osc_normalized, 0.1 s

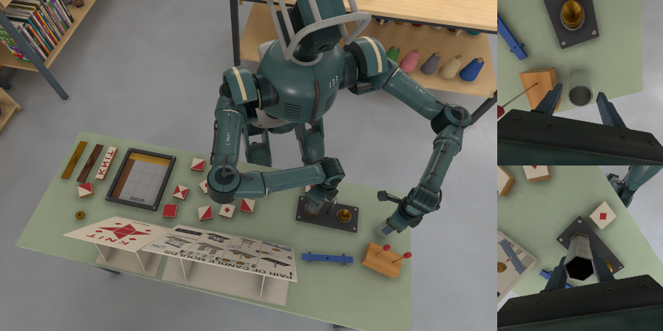R 374 -46 901, 0 0 -100, -50 86 0, 43. L 521 158 889, 0 0 -100, -49 87 0, 65. Base. Camera 683 -372 1890, -45 13 -88, 30 95 -1

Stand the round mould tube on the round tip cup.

[-0.002, -0.002, -0.002, 0.000, 0.000, 0.000, 0.40, -0.001, 0.000, -0.048, 0.000, 0.000, 0.000, -0.17, 0.000, 0.000, 0.000]
